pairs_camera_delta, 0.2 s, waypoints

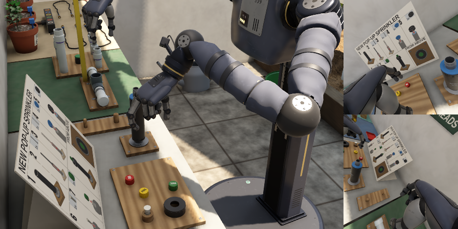R -215 -243 1355, 1 86 51, -57 43 -70, 40, tips 15 9 125, 15 84 125, 7 44 74, -10 40 66, -21 39 59. L -55 14 1137, 0 85 52, 89 -24 39, 74, tips 15 -2 125, 24 -91 126, 7 -91 125, -10 -41 63, -22 -40 58. Base. Camera 1546, -1 -86 -52

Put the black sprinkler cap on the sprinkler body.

R: position x=+0 y=+0 z=+0 rotation rx=+0.4 ry=+0.7 rz=+0.5 grip=+1 thumb thumb_x=+0 thumb_y=+0 thumb_z=+0 index index_x=+0 index_y=+0 index_z=+0 middle middle_x=+0 middle_y=+0 middle_z=+0 ring ring_x=+0 ring_y=+0 ring_z=+0 little little_x=+0 little_y=+0 little_z=+0 | L: position x=+33 y=+81 z=-53 rotation rx=-0.5 ry=-13.3 rz=-8.4 grip=-1 thumb thumb_x=+0 thumb_y=+0 thumb_z=+0 index index_x=+0 index_y=+0 index_z=+0 middle middle_x=+0 middle_y=+0 middle_z=+0 ring ring_x=+0 ring_y=+0 ring_z=+2 little little_x=+0 little_y=+0 little_z=+0 | base forward=+0 left=+0 turn_left=-0.1
